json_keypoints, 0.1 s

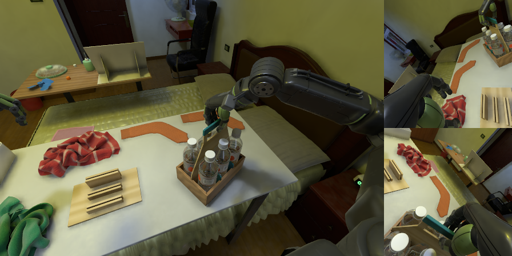R 446 -233 1078, -1 0 -100, 91 41 -1, 16, tips 16 32 125, 21 63 125, 4 62 125, -13 63 121, -28 65 109. L 503 282 1179, 8 -9 -99, -62 78 -12, 49, tips 15 -15 124, 24 -79 126, 6 -79 125, -10 -40 66, -22 -39 59. Base. Camera 101 -28 1433, 69 -25 -68, -34 -94 0
{"right": {"points": [446.7, -233.0, 1197.9, 429.2, -240.2, 1078.0, 461.9, -225.3, 1077.7], "thumb": [15.6, 31.5, 124.7], "index": [21.0, 62.6, 125.3], "middle": [4.1, 62.5, 125.2], "ring": [-12.8, 62.7, 121.5], "little": [-28.0, 65.2, 109.3]}, "left": {"points": [493.1, 293.1, 1297.7, 481.7, 308.4, 1174.4, 523.9, 255.0, 1182.9], "thumb": [15.1, -15.1, 124.4], "index": [24.2, -78.6, 125.8], "middle": [6.3, -78.8, 125.3], "ring": [-9.9, -40.3, 66.1], "little": [-21.5, -39.2, 59.5]}, "base": [0.0, 0.0, 0.000]}

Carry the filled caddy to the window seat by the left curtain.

{"right": {"points": [446.6, -232.7, 1185.9, 433.2, -238.1, 1066.0, 458.0, -226.8, 1065.8], "thumb": [14.6, 36.5, 124.7], "index": [21.0, 57.6, 125.3], "middle": [4.1, 57.5, 125.2], "ring": [-12.8, 57.7, 121.4], "little": [-28.0, 60.2, 109.3]}, "left": {"points": [493.1, 293.3, 1297.8, 481.7, 308.6, 1174.4, 523.9, 255.2, 1183.0], "thumb": [15.4, -15.3, 124.4], "index": [24.2, -78.5, 125.8], "middle": [6.3, -78.8, 125.2], "ring": [-10.0, -39.9, 65.6], "little": [-21.3, -39.4, 59.4]}, "base": [0.1, 0.0, 0.000]}
